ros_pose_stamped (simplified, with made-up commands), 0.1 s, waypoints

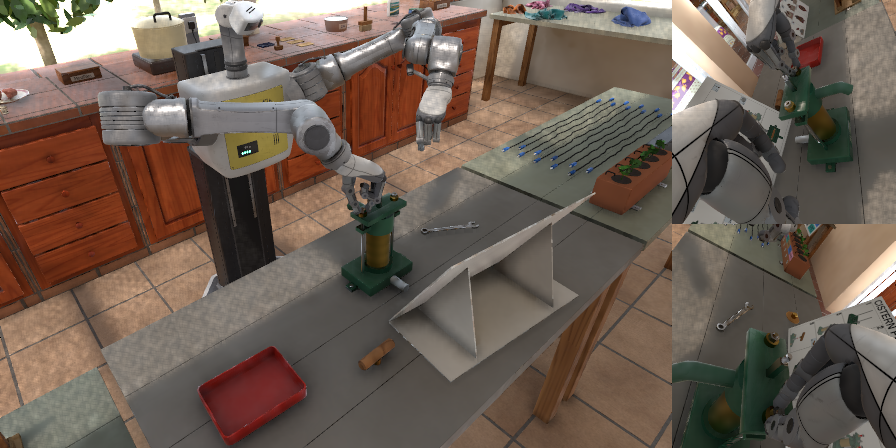R 657 -63 222, 0 0 -100, 42 91 0, 1, tips 16 38 134, 18 61 136, 7 49 68, -11 47 60. L 603 202 265, 0 0 -100, -49 87 -1, 14, tips 16 -30 122, 18 -72 124, 7 -47 80, -11 -44 71. Base. Camera 1269 -653 765, -63 53 -57, 65 76 -3
right_pose: {position: {x: 0.6572, y: -0.0625, z: 0.2217}, orientation: {x: 0.214, y: 0.977, z: -0.001, w: 0.002}}
right_gripper: {position: 0.0013}
right_thumb: {thumb_x: 0.0164, thumb_y: 0.0375, thumb_z: 0.1342}
right_index: {index_x: 0.0175, index_y: 0.0615, index_z: 0.1357}
right_middle: {middle_x: 0.0066, middle_y: 0.0486, middle_z: 0.0680}
right_ring: {ring_x: -0.0107, ring_y: 0.0467, ring_z: 0.0603}
left_pose: {position: {x: 0.6034, y: 0.2019, z: 0.2648}, orientation: {x: -0.252, y: 0.968, z: -0.003, w: 0.001}}
left_gripper: {position: 0.0137}
left_thumb: {thumb_x: 0.0162, thumb_y: -0.0297, thumb_z: 0.1224}
left_index: {index_x: 0.0175, index_y: -0.0723, index_z: 0.1239}
left_middle: {middle_x: 0.0071, middle_y: -0.0468, middle_z: 0.0800}
left_ring: {ring_x: -0.0107, ring_y: -0.0436, ring_z: 0.0708}
base: {forward: 0.0000, left: 0.0000, turn_left: 0.000}

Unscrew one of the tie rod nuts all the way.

right_pose: {position: {x: 0.6570, y: -0.0631, z: 0.2204}, orientation: {x: -0.115, y: 0.993, z: 0.000, w: -0.004}}
right_gripper: {position: 0.0000}
right_thumb: {thumb_x: 0.0175, thumb_y: 0.0519, thumb_z: 0.1292}
right_index: {index_x: 0.0198, index_y: 0.0476, index_z: 0.1306}
right_middle: {middle_x: 0.0066, middle_y: 0.0486, middle_z: 0.0679}
right_ring: {ring_x: -0.0107, ring_y: 0.0460, ring_z: 0.0605}
left_pose: {position: {x: 0.6033, y: 0.2024, z: 0.2648}, orientation: {x: -0.253, y: 0.968, z: -0.004, w: -0.001}}
left_gripper: {position: 0.0139}
left_thumb: {thumb_x: 0.0164, thumb_y: -0.0302, thumb_z: 0.1224}
left_index: {index_x: 0.0173, index_y: -0.0721, index_z: 0.1238}
left_middle: {middle_x: 0.0071, middle_y: -0.0469, middle_z: 0.0794}
left_ring: {ring_x: -0.0107, ring_y: -0.0437, ring_z: 0.0705}
base: {forward: 0.0001, left: -0.0001, turn_left: -0.001}
